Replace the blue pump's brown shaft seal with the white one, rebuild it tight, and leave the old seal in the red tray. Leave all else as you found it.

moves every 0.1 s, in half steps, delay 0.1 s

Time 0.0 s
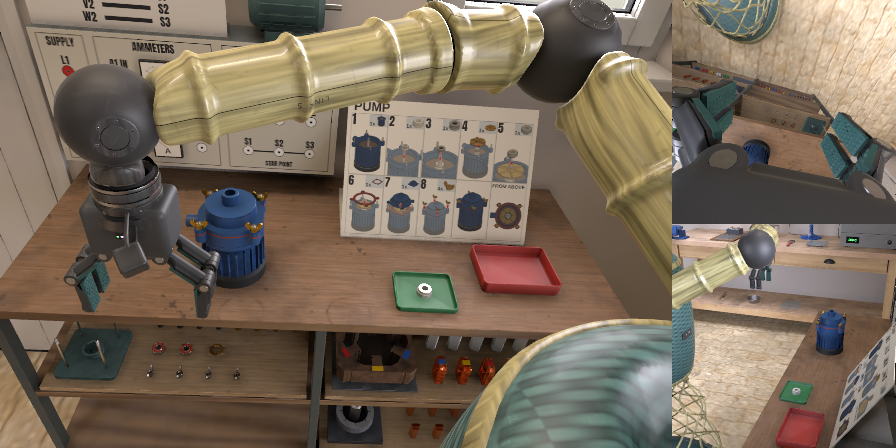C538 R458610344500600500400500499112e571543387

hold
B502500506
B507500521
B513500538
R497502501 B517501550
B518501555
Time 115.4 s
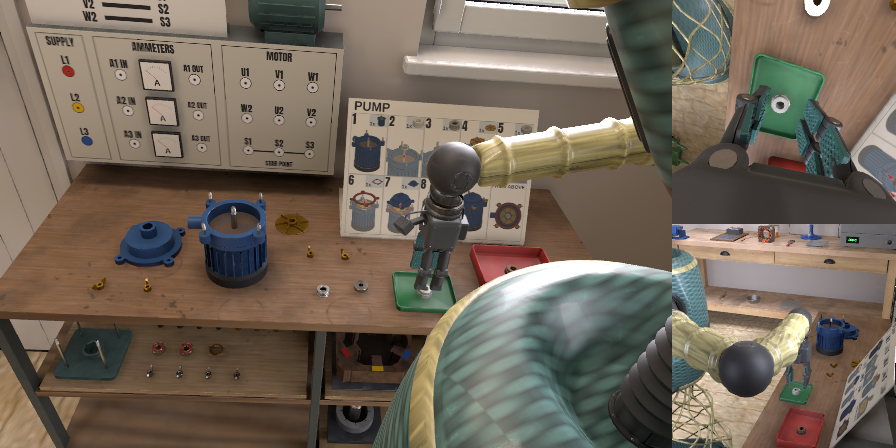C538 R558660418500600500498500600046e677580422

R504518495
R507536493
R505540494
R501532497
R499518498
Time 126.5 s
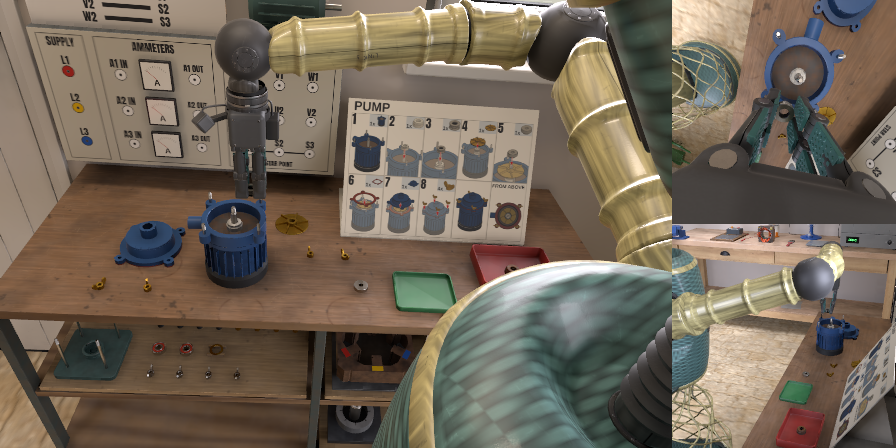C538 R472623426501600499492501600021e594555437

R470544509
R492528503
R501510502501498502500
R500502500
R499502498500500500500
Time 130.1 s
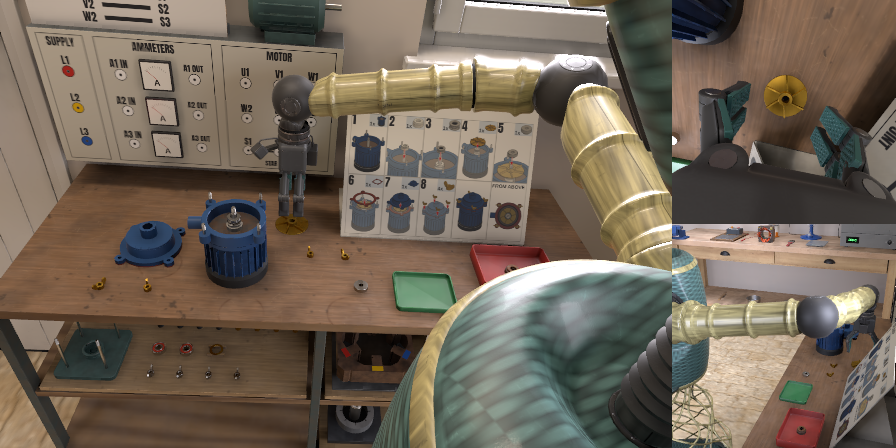C538 R490659465500600499498501600088e606577443

R500542500502500499500
hold
Re503506501
hold
hold
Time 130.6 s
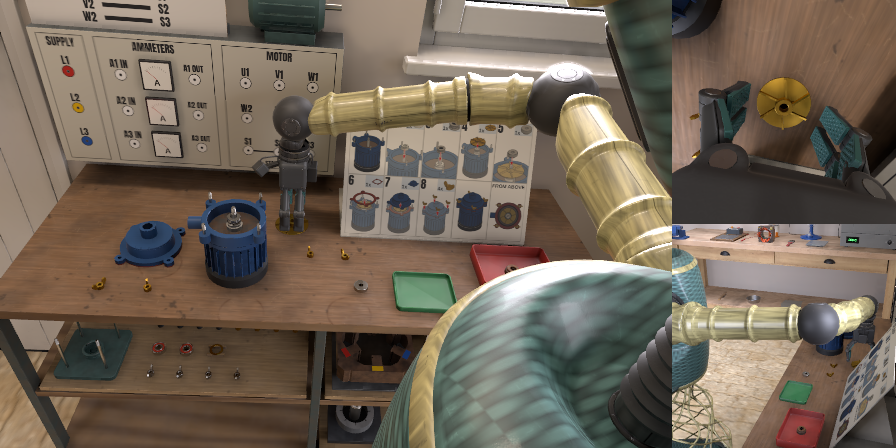C538 R490666466500600500498500600088e606582444

R499520498
R499536498
R499528498
R500508500
hold
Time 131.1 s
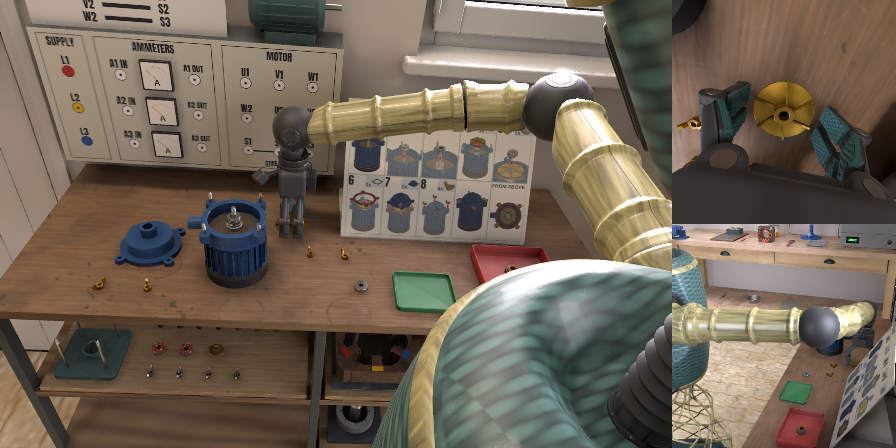C538 R490672466500600500498500600088e605584444

R500498500500500500460
R498500501500500500460
R500500500500500500460
R501502497500500500490
R499498498500500500490
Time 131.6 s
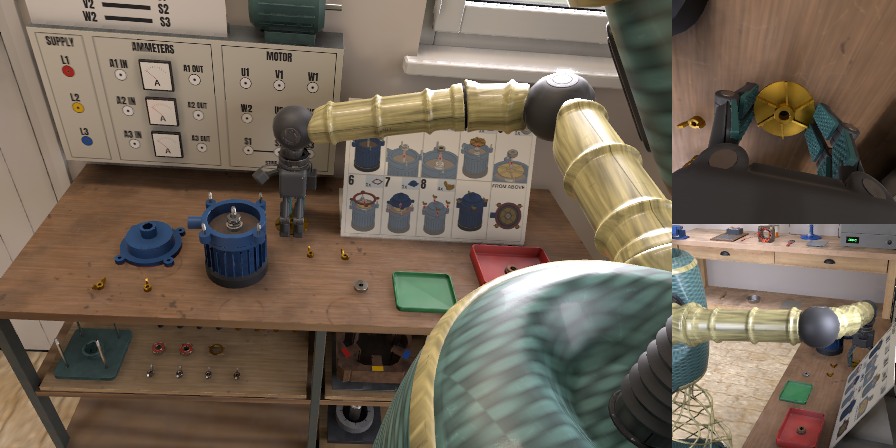C538 R490671466500600500498500600073e605584444

R500480500500500500490
R500462500
R499468498
R499488498
hold
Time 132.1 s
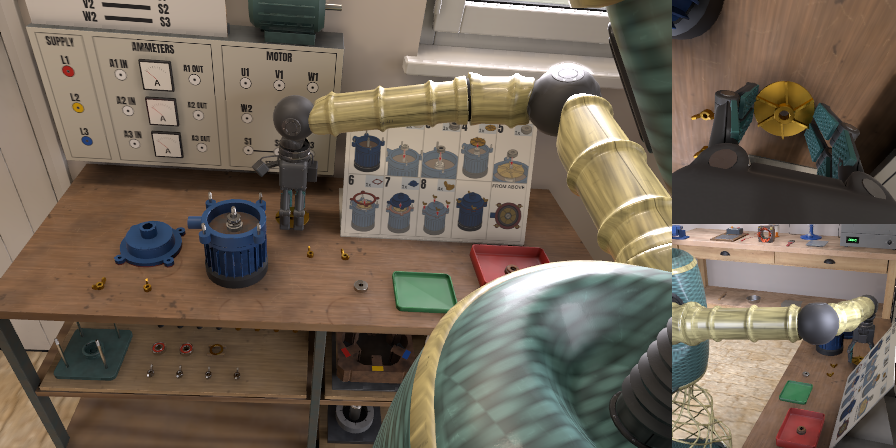C538 R490666466500600500498500600072e606582444

hold
hold
hold
hold
R499472498
R498440497
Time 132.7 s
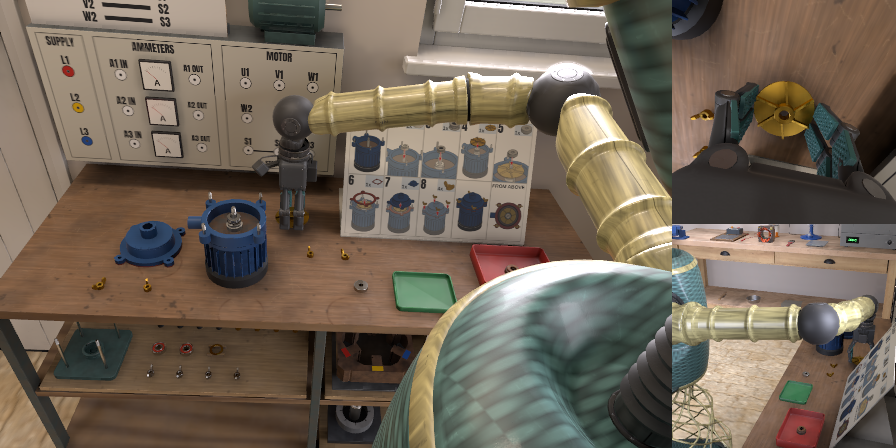C538 R490666466500600500498500600072e606582444

R493406490
R488388482e499452491
R480380470500498500500
R471386457500496500500
R459396441499496498500
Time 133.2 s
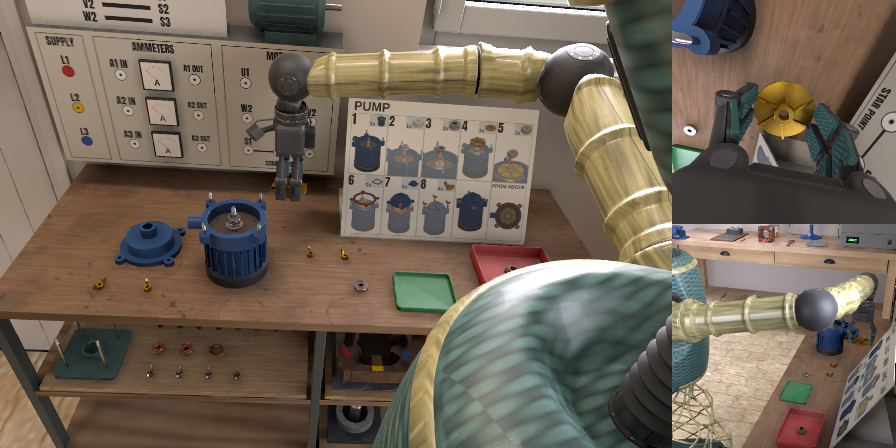C538 R488642462500600500498500600072e606570442

R451410425499494498500
R442436411500494500500
R437464405500494500500
R437502405500494500500
R442532416500494500500e442512496
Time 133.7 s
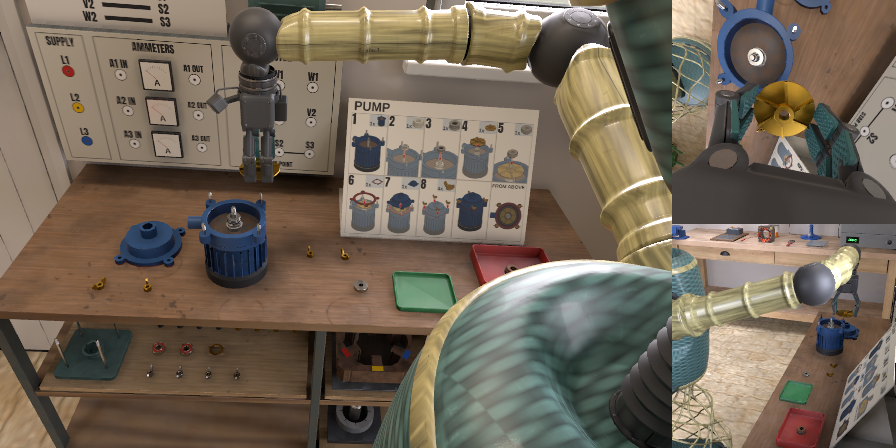C538 R474622441500600500492500600072e595557437

R461546444498496501500
R484546472
R497528492
hold
hold
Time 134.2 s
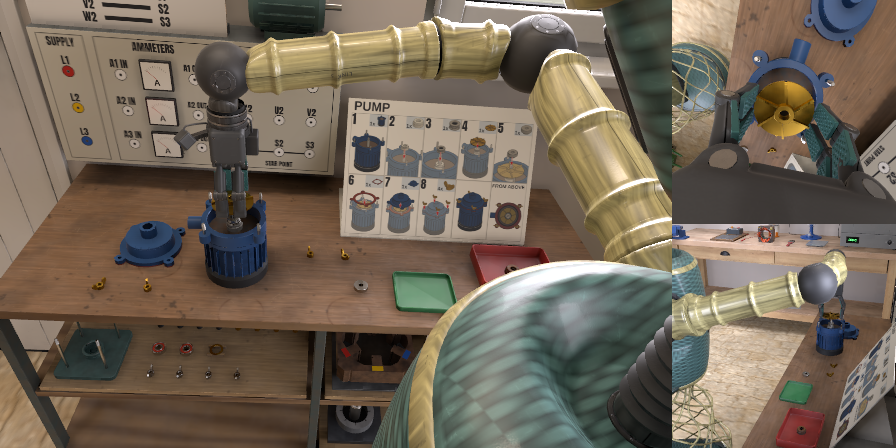C538 R466631428500600500490500599072e585561437

R500506500
R500514500
R500518500
R500518500
R499524498
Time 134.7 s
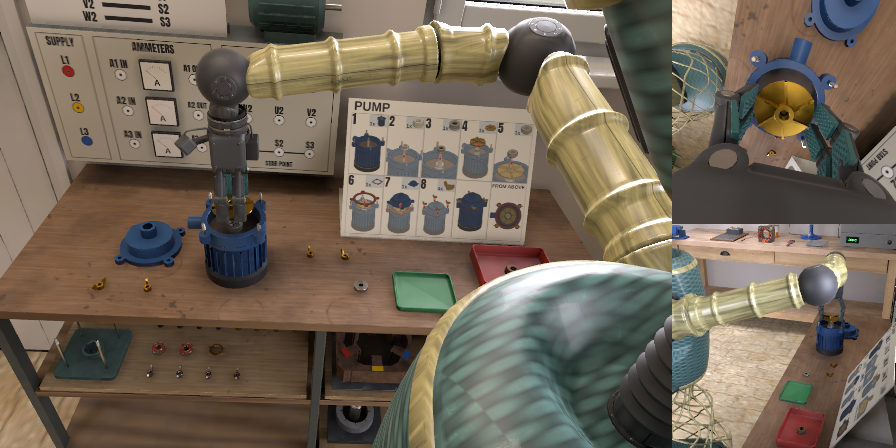C538 R466634428500600500490500599072e585562438

R499530498
R500522500
hold
hold
R500504500500500500516
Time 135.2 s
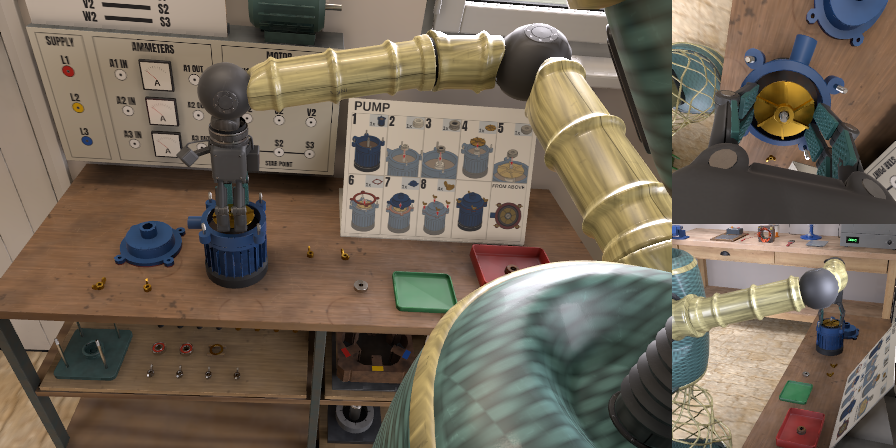C538 R466639428500600500490500599072e585565438

hold
hold
hold
R500492500
R500478500
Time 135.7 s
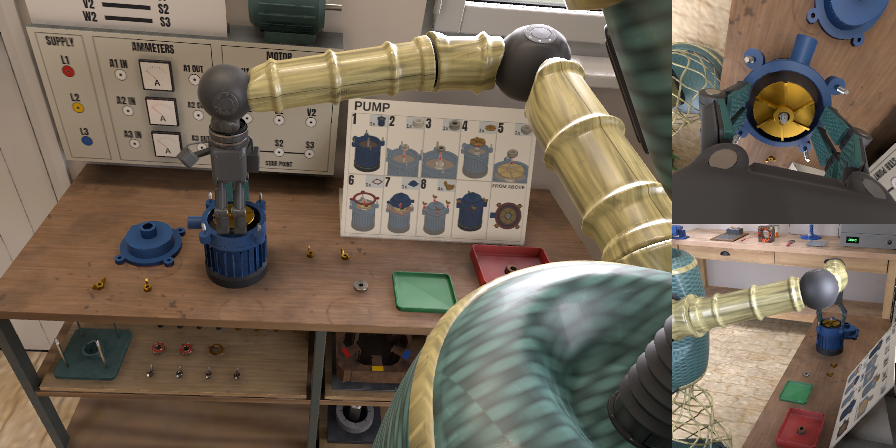C538 R466639428499600500489500599088e585565438

R515462497500502500460
R540446492500502500460
R570452486500502500460
R598480481499504498465
R615508479499504498500e605502505
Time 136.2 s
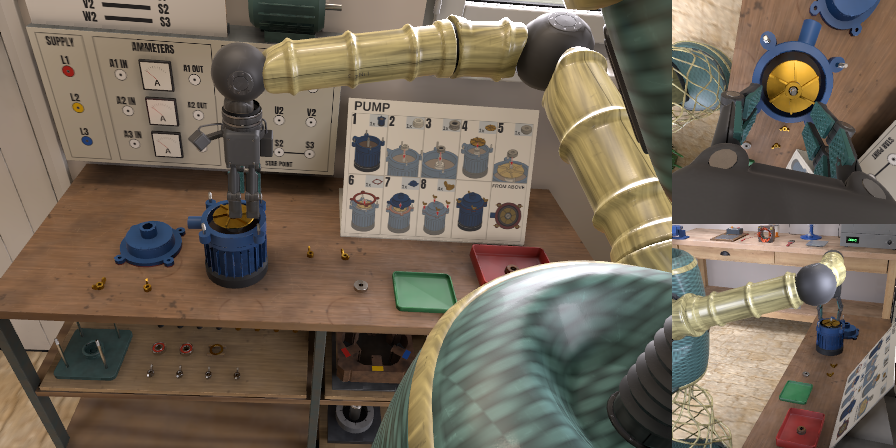C538 R474630427499600500491500600052e594559438

R617526480499504498500e613516505
R615540480499504498500
R612550479499504498500
R606560481499504498500
R598570481499504498500
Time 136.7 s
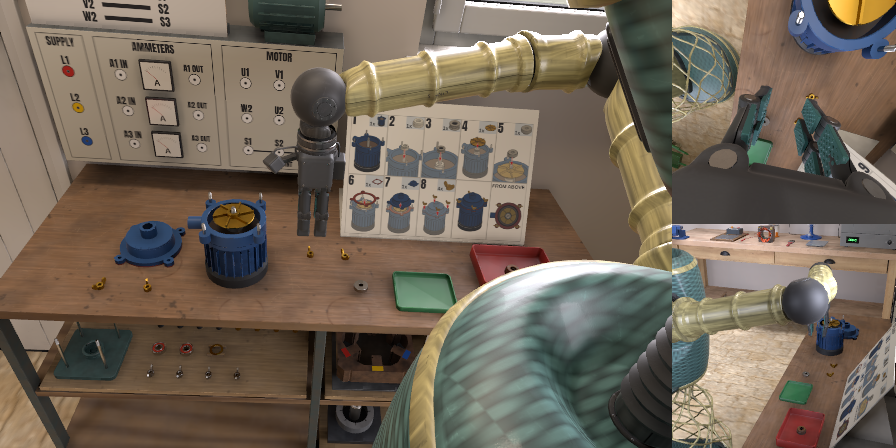C538 R505637421500600501495499600042e623562438

R588580483499504498500
R573590486e561552497
R549584490499502498500e537550501
R525566495
R509540496
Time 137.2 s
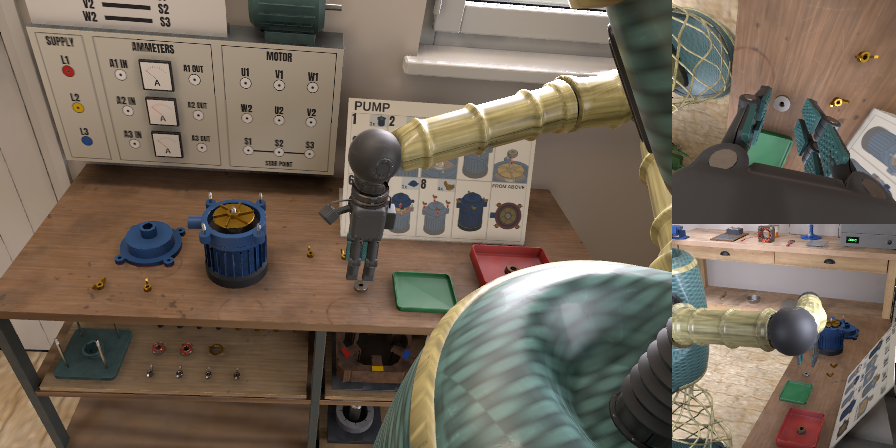C538 R527659417500600500498500600042e642573437

R503516498
hold
hold
hold
hold
hold
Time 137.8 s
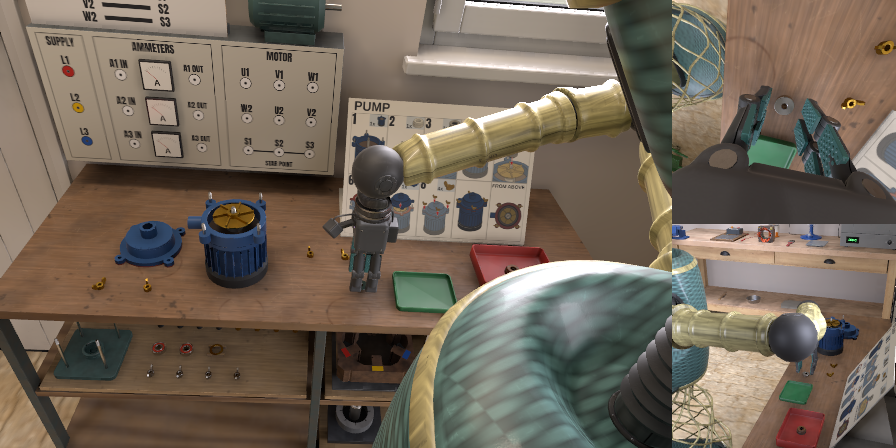C538 R528664417500600500498500600042e643575437

R497500499
hold
R499498498
hold
hold
R500514500
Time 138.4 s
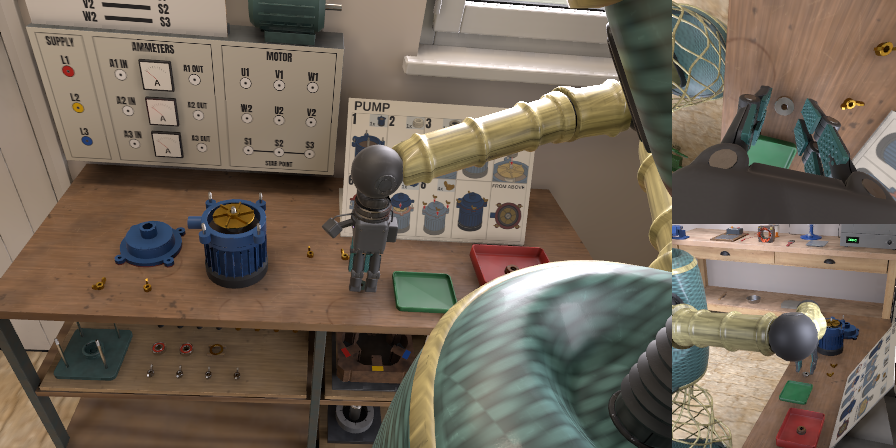C538 R528664417500600500498500600042e643575437

R500526500
R500528500
R502524499
R502514499
hold
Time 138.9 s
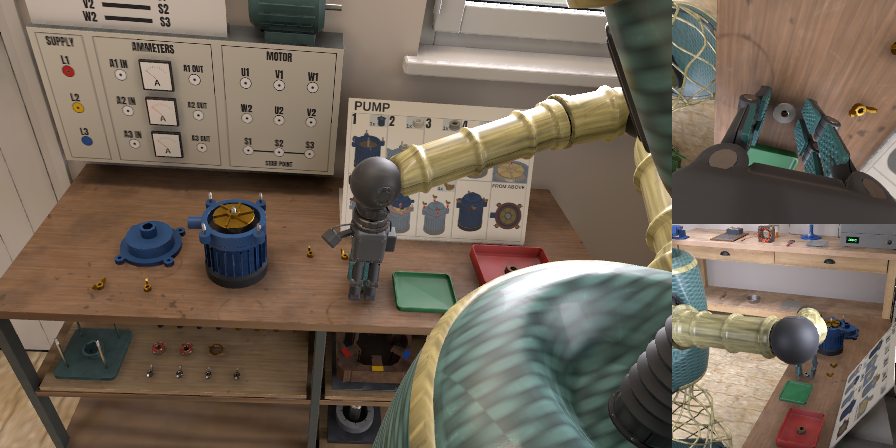C538 R528670417500600500498500600042e642578438

hold
R500500500500500500460
R500500500500500500460
R499500498500500500460
R499500498500500500471
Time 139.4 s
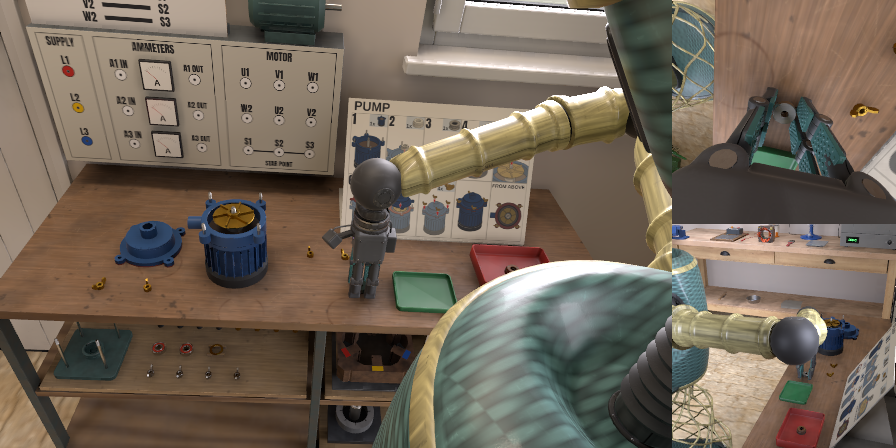C538 R528670417500600500498500600025e642578438

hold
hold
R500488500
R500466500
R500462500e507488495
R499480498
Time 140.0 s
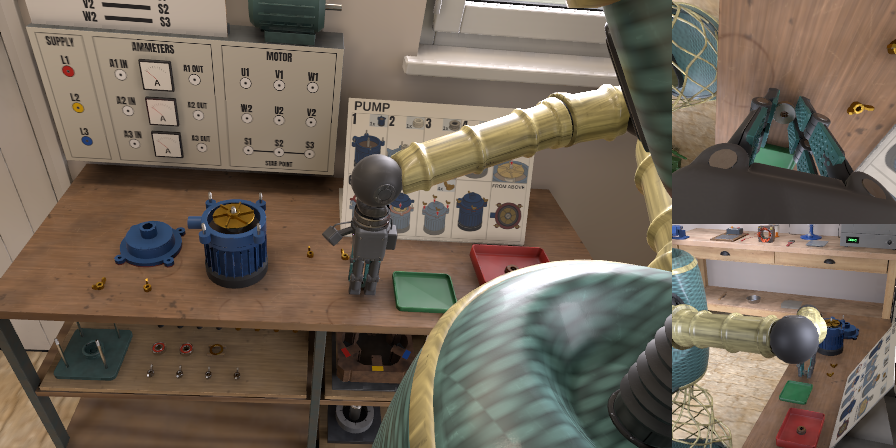C538 R528667417500600500498500600024e642576437

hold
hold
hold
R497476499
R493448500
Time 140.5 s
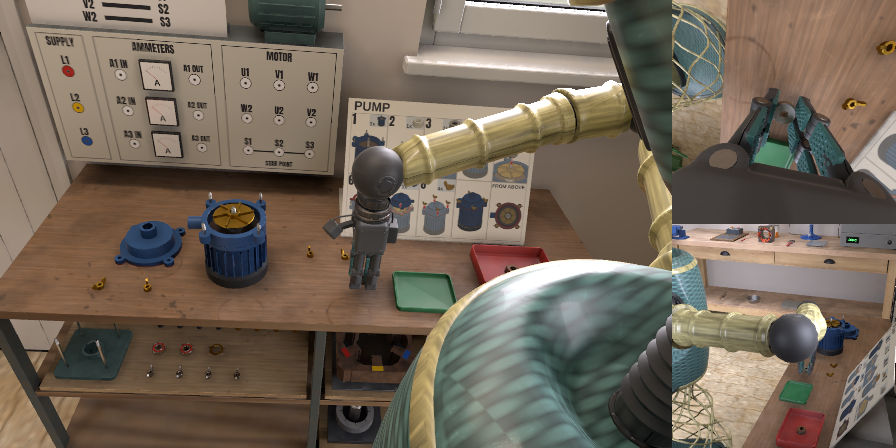C538 R528664417500600500498500600024e643576437

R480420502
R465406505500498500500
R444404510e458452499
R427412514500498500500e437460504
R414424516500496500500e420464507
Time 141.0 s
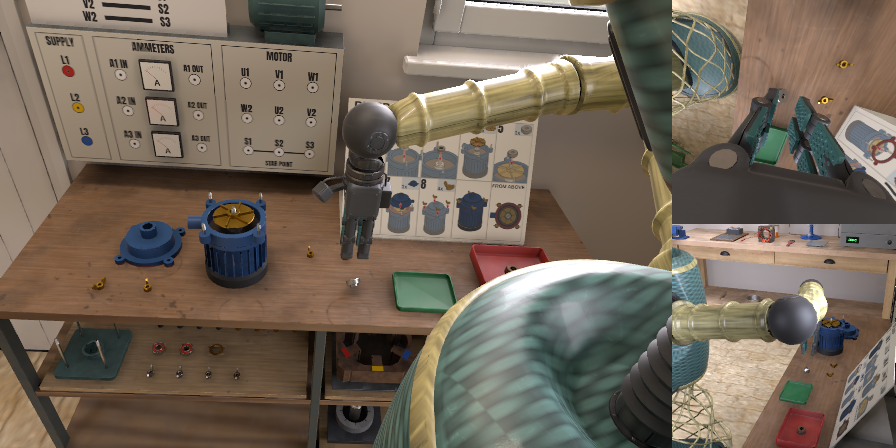C538 R521644418500600500497500600017e638565436

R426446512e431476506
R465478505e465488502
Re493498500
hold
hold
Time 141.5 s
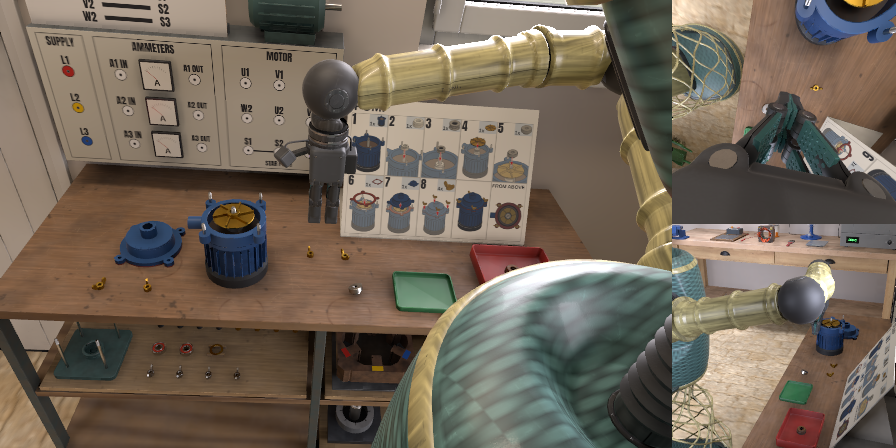C538 R507632421500600500495500600000e626559437

hold
R513498494500500500540
R529502490500500500540
R545524484500500500540
R557554480500500500523
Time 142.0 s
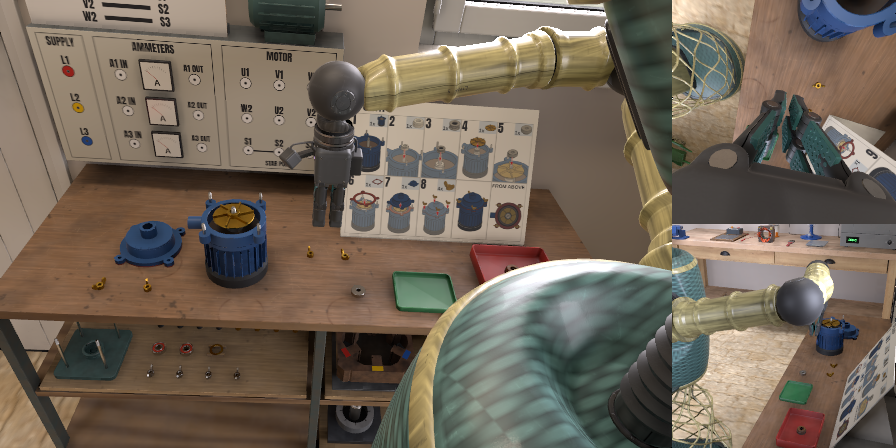C538 R510632420500600500495500600019e628559436

R560578478
R554590480e541550503
R540594484
R529592490
R517572493
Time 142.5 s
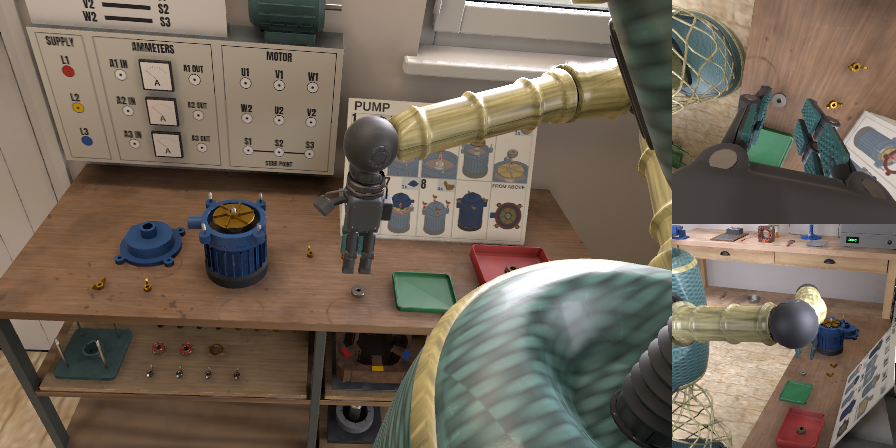C538 R524653415500600500495500600042e640570437

R507546495
R502522499
hold
R500500500
hold
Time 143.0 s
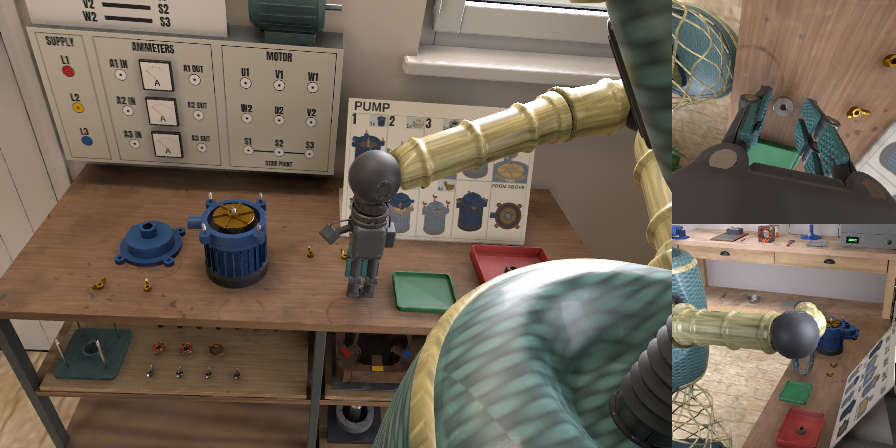C538 R527665414500600500495500600042e640575438

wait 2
R499508498
R499518498
R500526500
R502528499e498522504
R501518497
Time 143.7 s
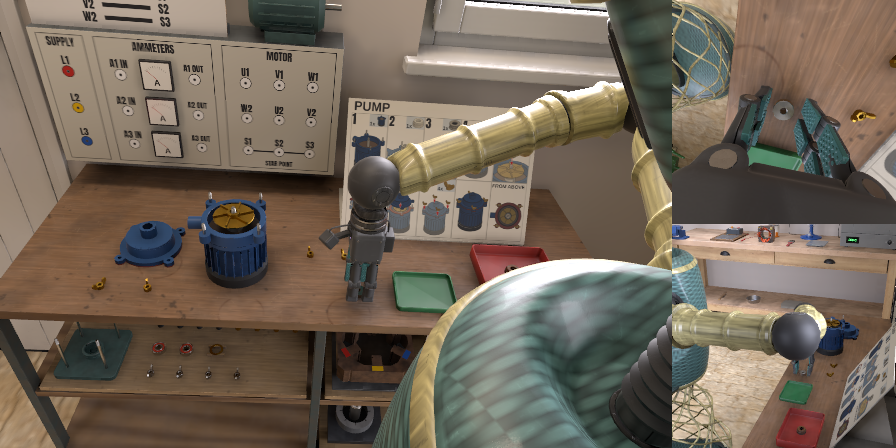C538 R526668414500600500495500600042e640576438

hold
hold
R500500500502500499460
R500500500500500500460
R499500498500500500460
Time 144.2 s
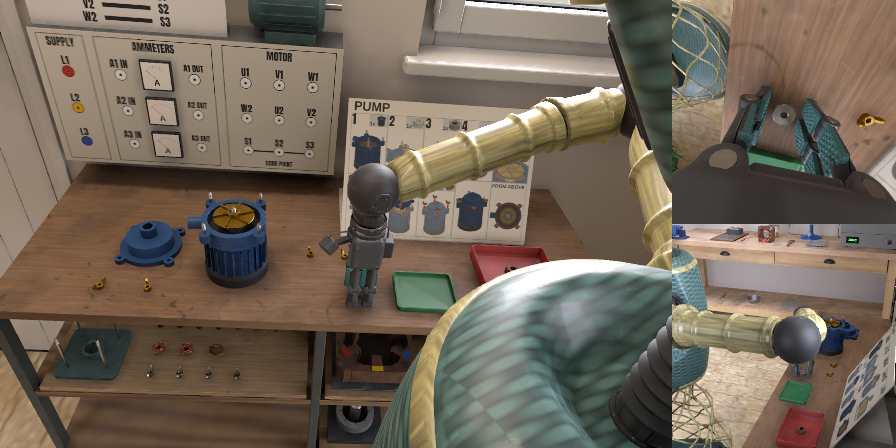C538 R527670414500600500495500600041e639578439

hold
R500496500
R500478500
R500462500
R499470498
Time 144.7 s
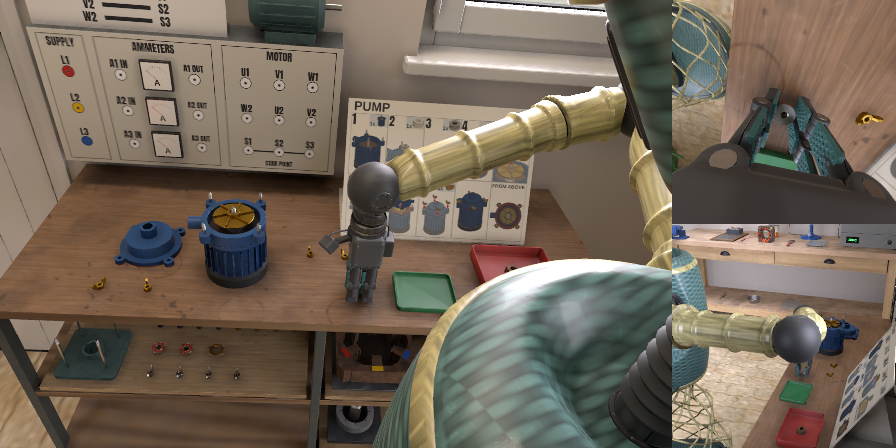C538 R527669414500600500495500600024e640577438

R499490498
hold
hold
hold
hold
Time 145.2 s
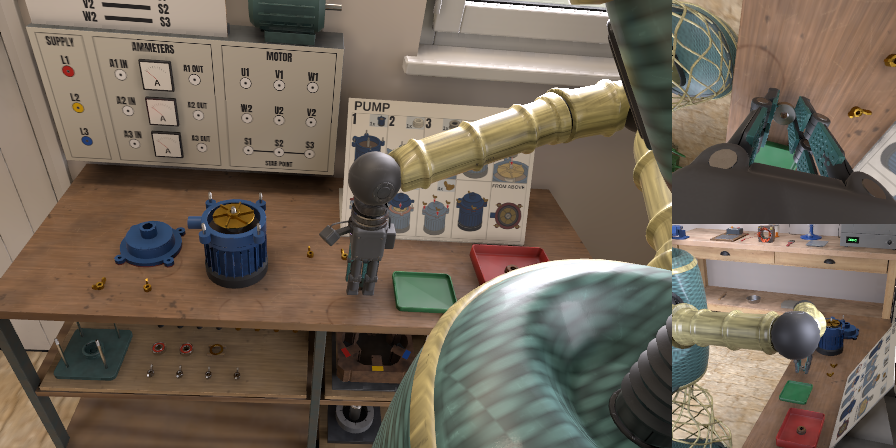C538 R527665414500600500495500600024e640575438

R497476499
R494448502
R481422504e494466495
R464406508
R444404514500498500500
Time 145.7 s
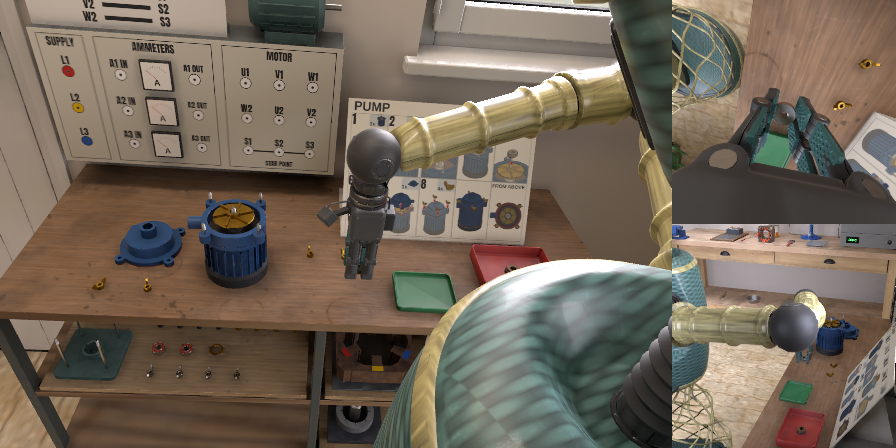C538 R524652414500600500496500600024e640570437

R428410515
R415422517500498500500
R405432521500496500500e414472506
R400446525
R396456525500498500500
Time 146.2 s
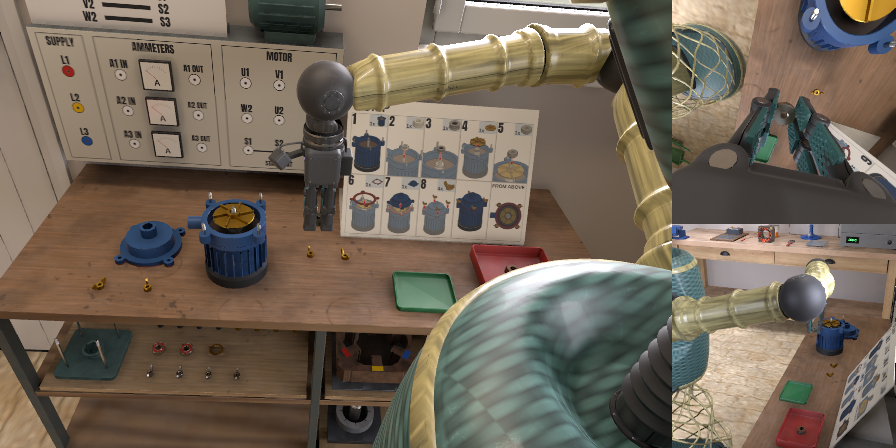C538 R502630419500600500493500600024e623558437

R390468524501498502500
R386480525501496502500
R392498526
R402514524501498502500
R431528516e437524500
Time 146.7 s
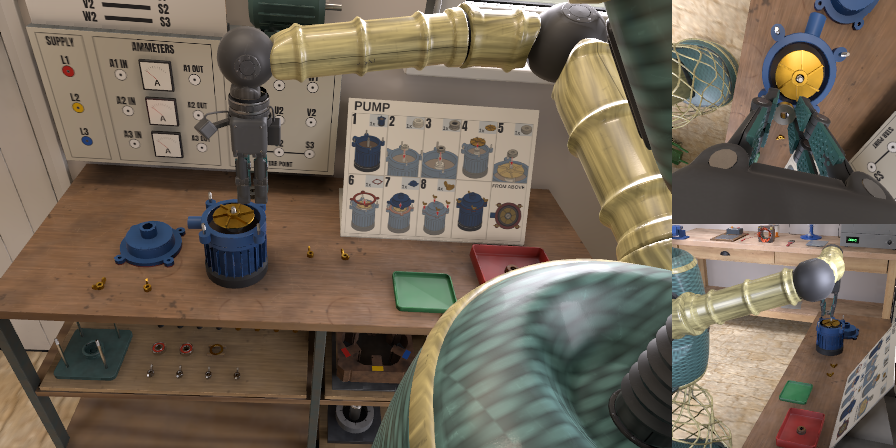C538 R473625426501600499491501600024e595556437

R462532509e465522502
R488522504e488516504
hold
hold
R500500500
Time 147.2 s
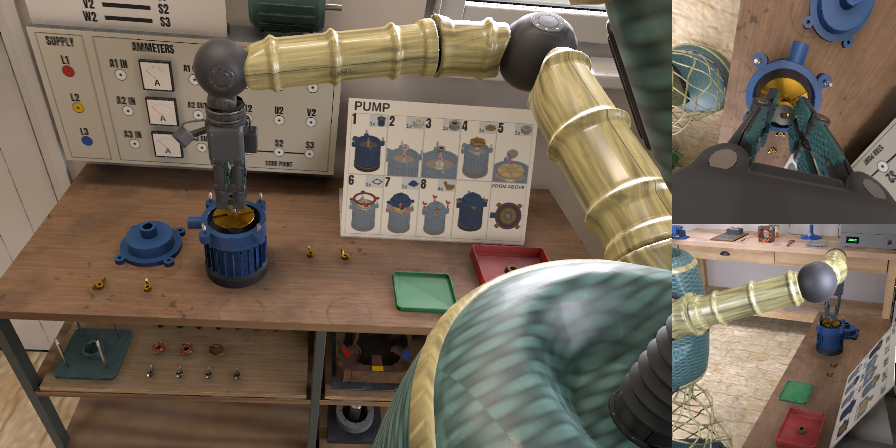C538 R465630428500600500490500600024e585560437

hold
hold
R503500501
hold
hold
R500500500
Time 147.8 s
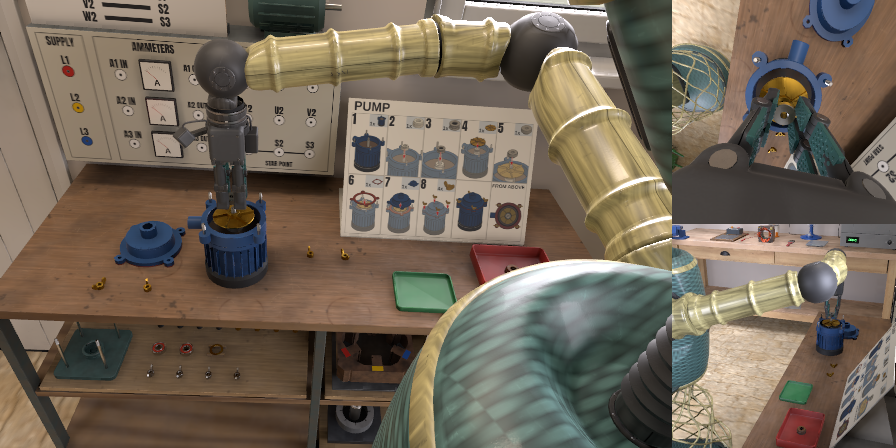C538 R465630428500600500490500600024e585560437

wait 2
R502512499
R501524497
R499520498500498500500
R500510500
R500502500
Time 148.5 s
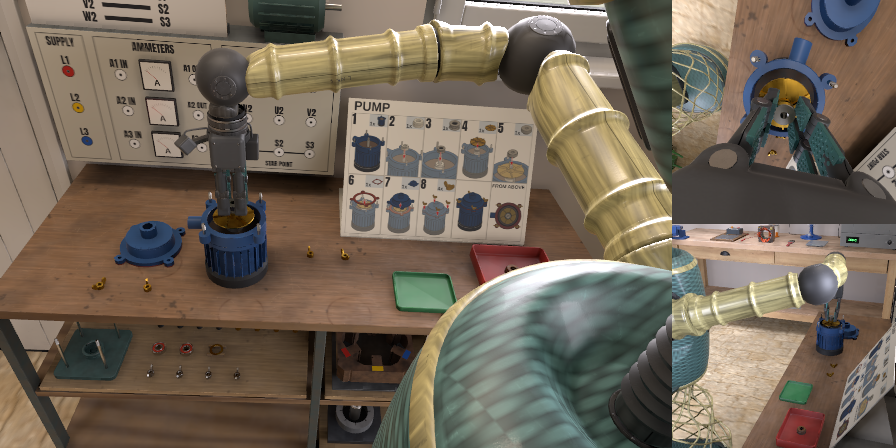C538 R466634428500600500490500599024e585562438

hold
hold
R500502500500500500510
hold
hold
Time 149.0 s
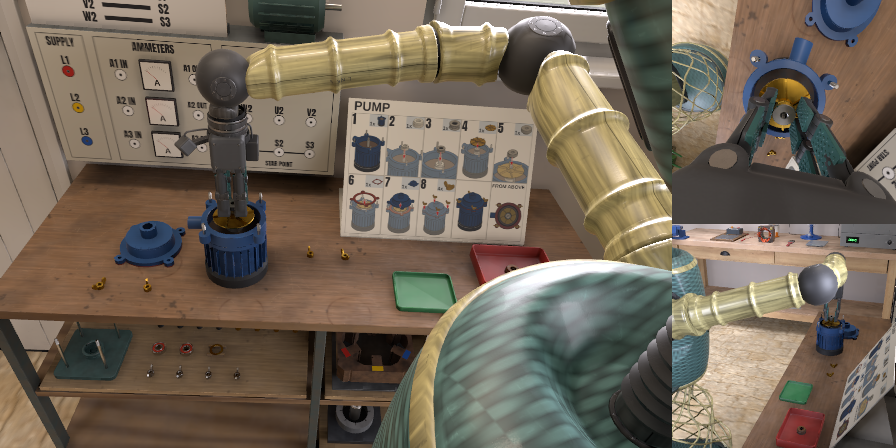C538 R466634428500600500489500599034e585562438

hold
R489498498
R469496497
R461496493
R473500485
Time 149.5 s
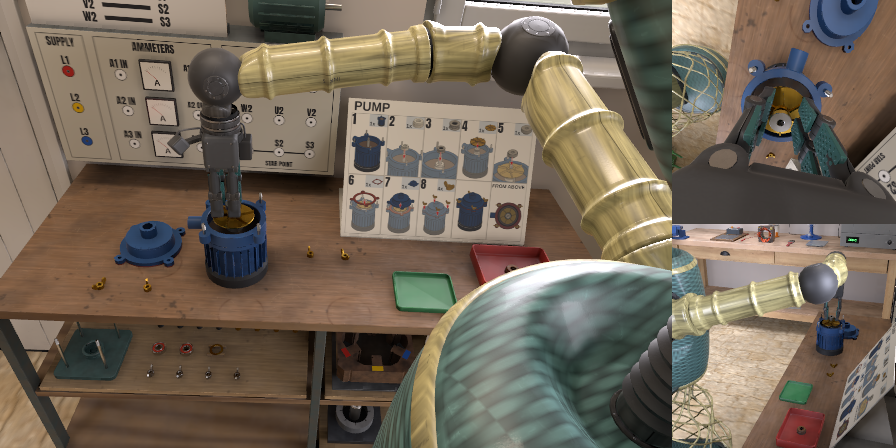C538 R461634428500600499489501599034e582562437

R516500489
R575498497
R586498509
R549498522
R482500520
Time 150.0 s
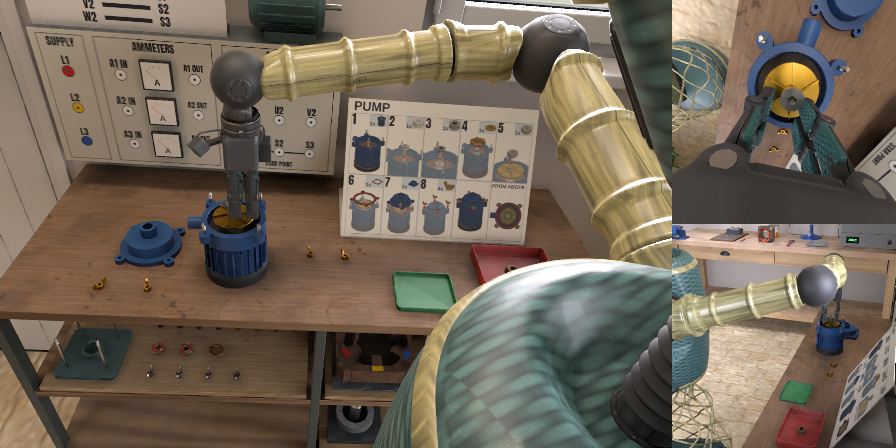C538 R472633428499600500489500599034e590561438

R420502507
R414502491502502499500
R456502479e458502492
R521500481e519500504
R579498492
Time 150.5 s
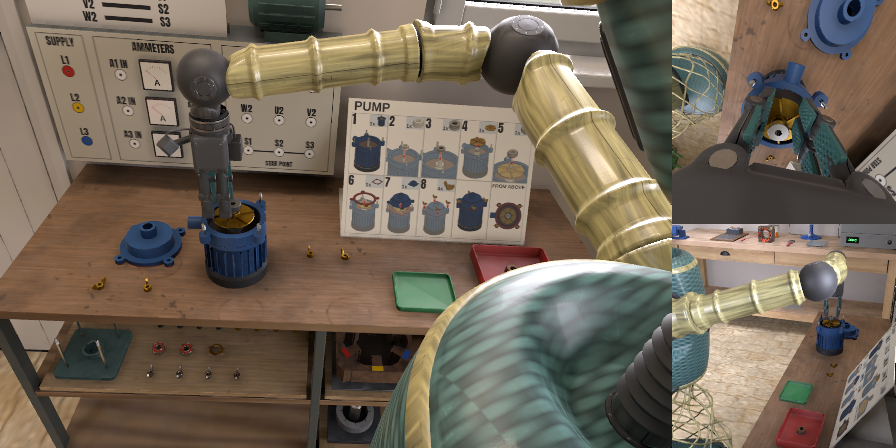C538 R460634427501600500490500599034e578562436

R583498508
R545498520
R482500520
R420502507
R414502491
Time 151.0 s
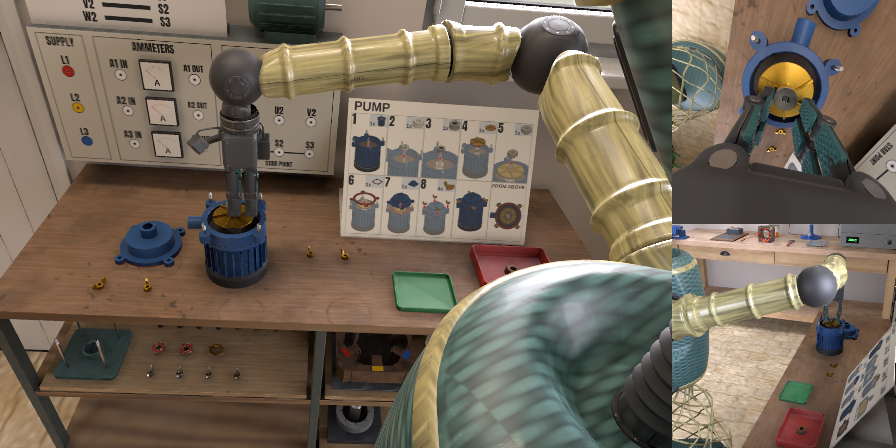C538 R468634429500600500489500599035e589561438

R455502477
R521500481
R578498493
R583498508e582502514
R546498521
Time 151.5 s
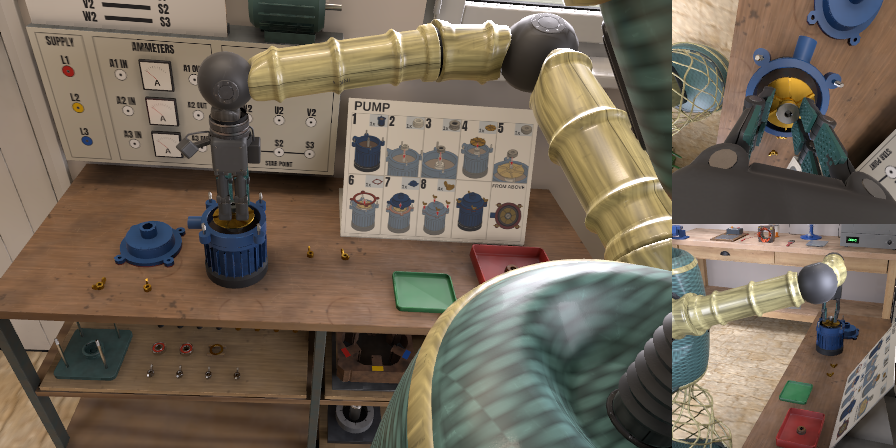C538 R469634427500600500490500599035e586560437

R482498520
R419500505
R413502489
R454502478
R521500481
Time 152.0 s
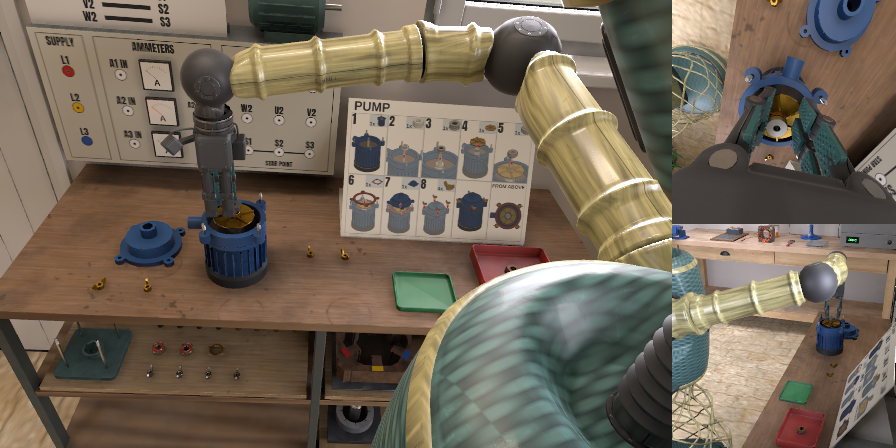C538 R459634428501600500490500599034e580562437

R580496493
R583498508
R544498521
R482498520
R430500504e433512495
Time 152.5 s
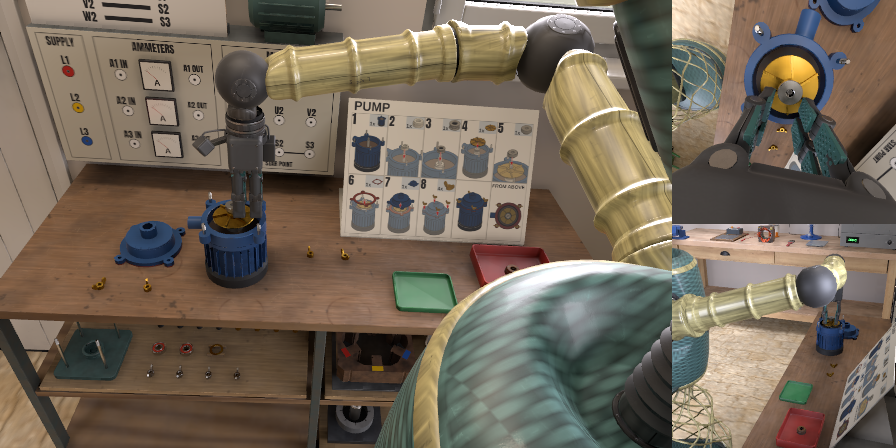C538 R472634430499600500490500599035e591561438

R427500497
R461502500
hold
R499500503
hold
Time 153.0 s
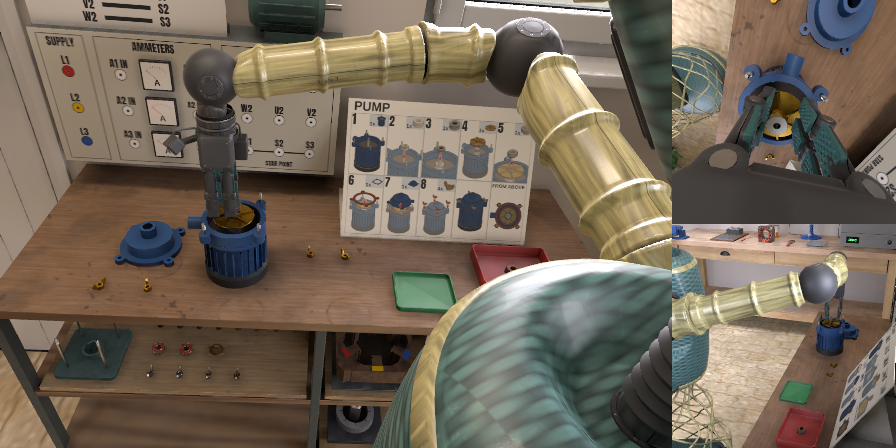C538 R461634429500600499490501600035e580562437

hold
R492498488
R495500479
R541500486
R587498503
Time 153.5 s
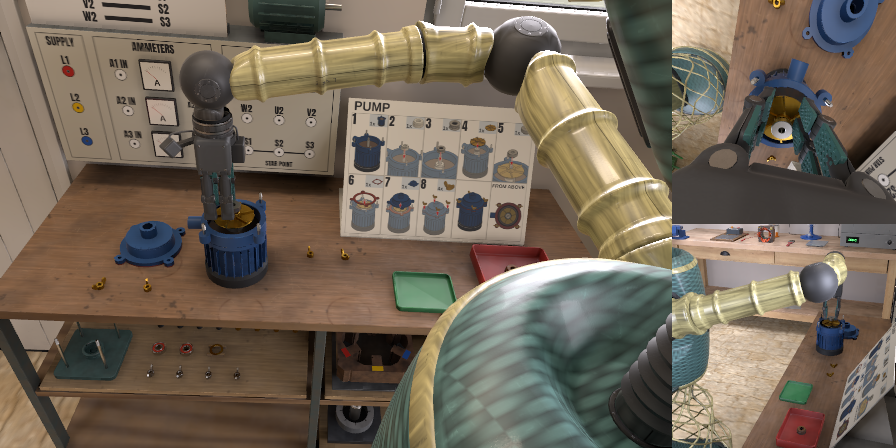C538 R461634426500600500490500599035e579562437

R573498515
R520498522
R446502513
R406504497
R431502484
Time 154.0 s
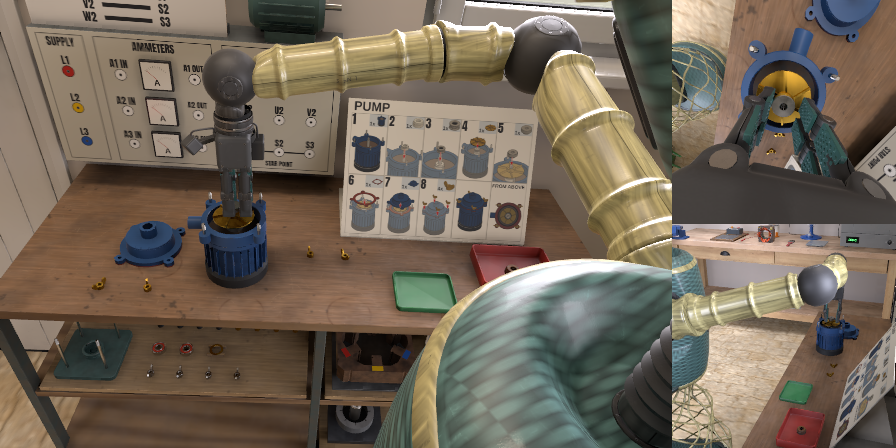C538 R465634429500600499489501599035e587561438

R487502477
R553498485
R590498504e588500515
R568498514
R516500523
